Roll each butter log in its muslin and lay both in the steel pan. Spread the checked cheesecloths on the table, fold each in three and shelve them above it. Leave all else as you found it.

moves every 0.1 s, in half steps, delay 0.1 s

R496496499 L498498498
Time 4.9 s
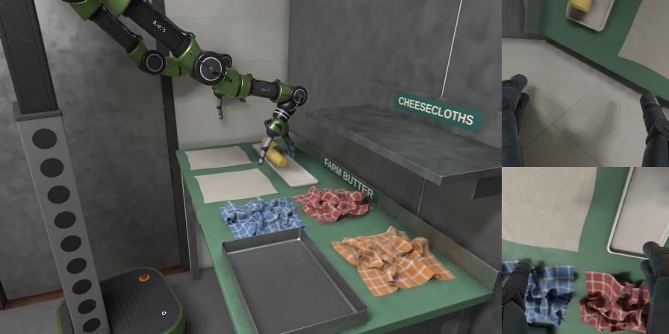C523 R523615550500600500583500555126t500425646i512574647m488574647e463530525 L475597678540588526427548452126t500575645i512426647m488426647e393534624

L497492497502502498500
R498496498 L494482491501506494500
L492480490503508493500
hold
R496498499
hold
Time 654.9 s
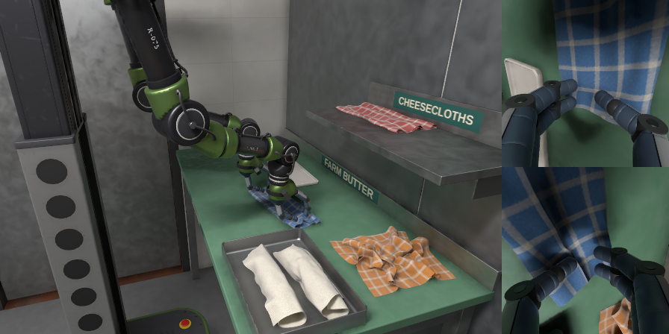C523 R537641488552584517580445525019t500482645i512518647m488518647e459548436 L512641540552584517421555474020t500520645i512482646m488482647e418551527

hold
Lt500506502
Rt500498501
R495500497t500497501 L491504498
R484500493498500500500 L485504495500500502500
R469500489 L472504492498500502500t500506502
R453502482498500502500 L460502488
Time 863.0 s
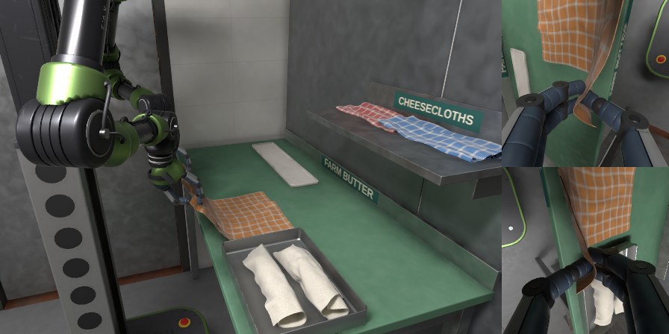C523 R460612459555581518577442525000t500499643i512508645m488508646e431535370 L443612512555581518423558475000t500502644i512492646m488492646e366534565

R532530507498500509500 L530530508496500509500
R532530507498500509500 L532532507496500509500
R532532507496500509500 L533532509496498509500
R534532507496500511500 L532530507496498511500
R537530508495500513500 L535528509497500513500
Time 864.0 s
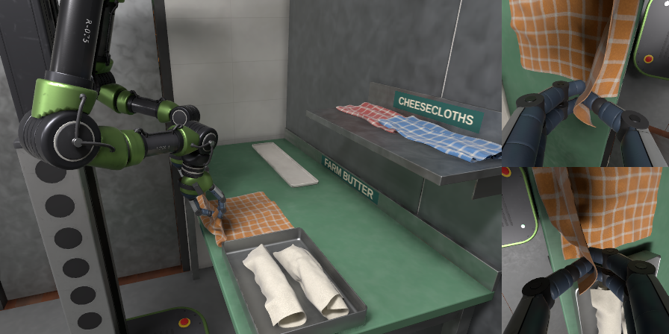C523 R474624461539591513586458528000t500499643i512508645m488508646e416544393 L456624515540591513414542472000t500502644i512492646m488492646e370544538

R539526510491500523500 L539526508491500525500
R537526510491500523500 L537526508493500524500
R535528509491500523500 L535528509493500522500
R533530509493500522500 L533530509493500522500
R531532509493500522500 L531532509493500522500
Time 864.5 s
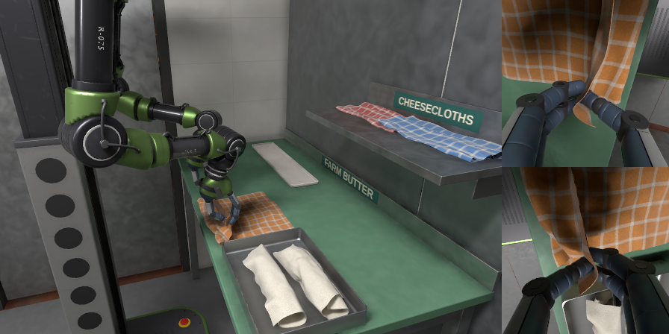C523 R482630463524597508592475530000t500499643i512508645m488508646e423549408 L464630517524597508408525470000t500502644i512492646m488492646e385549530

R531532509493500522500 L529532510495500522500
R529534510492500520500 L529534510495500522500
R526534508492500520500 L526534508494500520500
R522530507494500518500 L522530507494498518500
R518524506495500513500t500515491 L515524505495500513500
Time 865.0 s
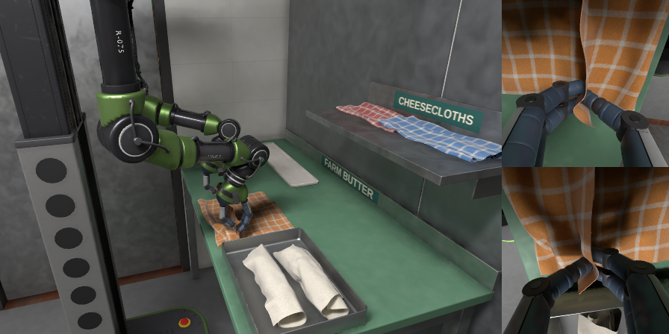C523 R488638465508600503595492531000t500500643i512508645m488508646e436551420 L470638519508600503405508470000t500502644i512492646m488492646e401551527

hold
hold
hold
hold
hold
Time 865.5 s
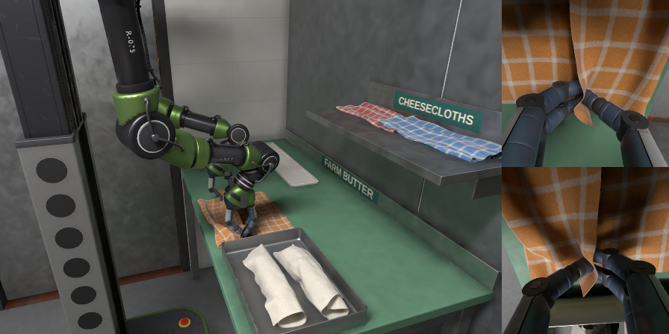C523 R491641466502600500595498531000t500500643i512508645m488508646e442551425 L472641520502600500405502469000t500502644i512492646m488492646e408551527

L500500500
R500500500
hold
hold
hold
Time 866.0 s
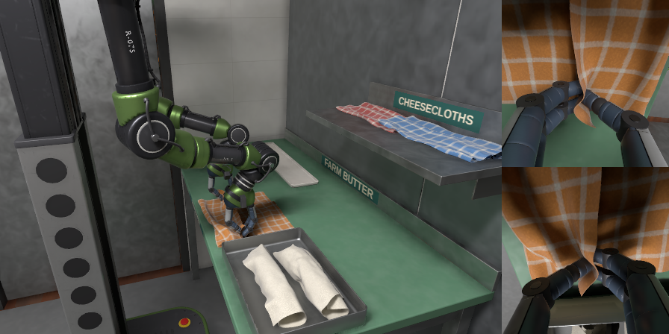C523 R491641466502600500595498531000t500500643i512508645m488508646e442551425 L472641520502600501405502469000t500502644i512492646m488492646e408551527

hold
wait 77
R504500501 L500500502
R508500500 L502500502
R515500501 L505500503
R515500503 L507500503
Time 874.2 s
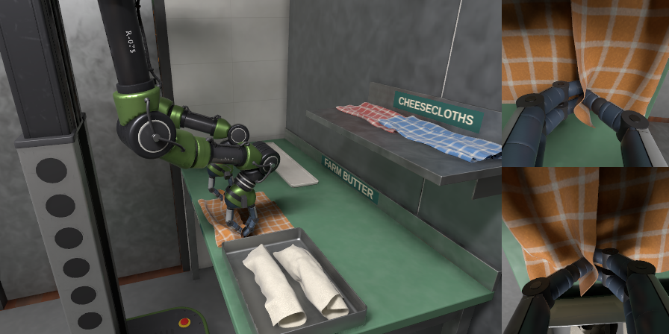C523 R491641466502600500595498531000t500500643i512508645m488508646e442551425 L473641520502600500405502469000t500502644i512492646m488492646e409551527

R517500502 L507500503
R515500501 L507500503
hold
R504498501 L502498502
hold
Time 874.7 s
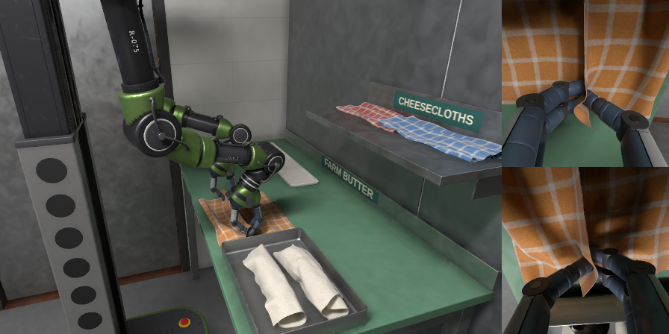C523 R495641467502600500595498531000t500500643i512508645m488508646e445551427 L474641521502600500405502469000t500502644i512492646m488492646e410551527

hold
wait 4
R496498499 L496500499
hold
hold
hold
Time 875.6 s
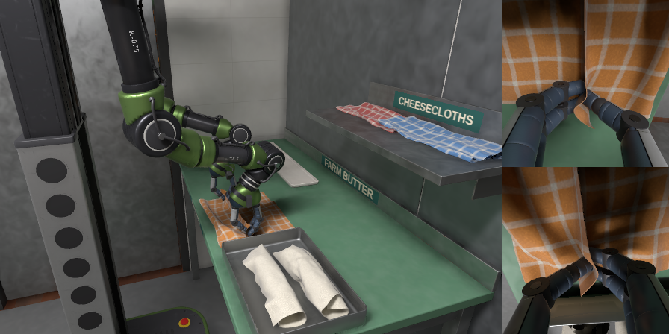C523 R494641467502600500595498531000t500500643i512508645m488508646e445551427 L474641521502600501405502469000t500502644i512492646m488492646e410551527

hold
R500500500 L500498500
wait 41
Rt500513492i500489495m500486494 Lt500485491i500513494m500513494
Rt500503497i500495498m500493497 Lt500495496i500507497m500507497
Rt500492502i500501501m500501500 Lt500506501i500499500m500499500
R500498500t500488503i500503502m500503501 Lt500510502i500497501m500497501
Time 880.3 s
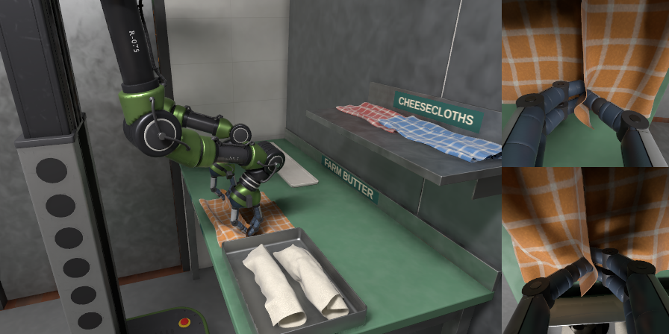C523 R495641467502600500595498531000t500499643i512508645m488508646e445551427 L474641521502600501405502469000t500502644i512492646m488492646e410551527

Rt500488503i500504502m500504501 Lt500510502
hold
Rt500495500i500504500m500505500 L500500500t500506500i500496500m500496500
R500500500 L502500502m500496500
R502500500t500495500i500506500m500506500 L504498501t500505500i500494500m500494500
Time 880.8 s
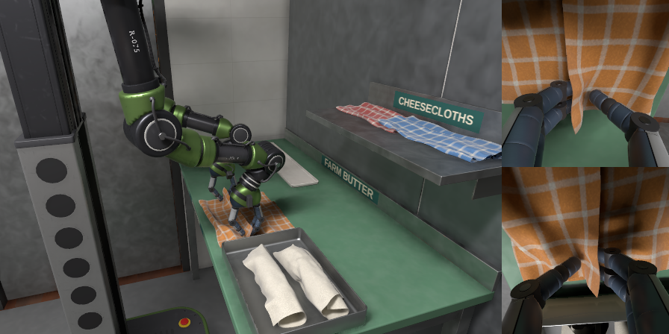C523 R495641467502600500595498531009t500486646i512512647m488512647e445551427 L474641521502600501405502469008t500514646i512488647m488488646e410551527

R504500501 L505498503
R506498501t500494500i500507500m500506500 L507498503t500506500i500493500m500493500
R506498501m500505500 L507500505
R506498501t500495500i500505500m500505500 L509500504t500505500i500495500m500495500
R507500503 L509500504
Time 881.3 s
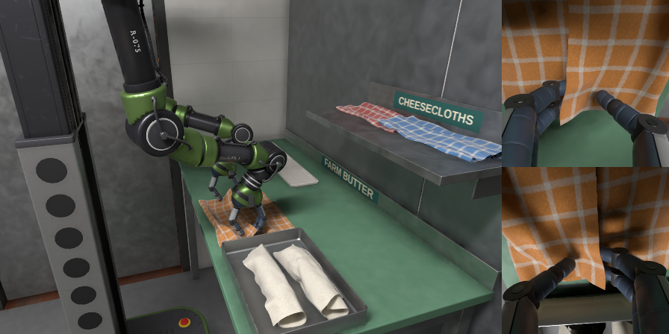C523 R496641467502600500595498531023t500479645i512520647m488519647e446551428 L476641521502600501405502469023t500521645i512480646m488480646e412551527

R509500504 L511498504i500498500m500498500
R513500503m500501500 L513498505
R515498505502500498500 L515498505502500498500
R518498506 L518500506
R515498505 L515500505
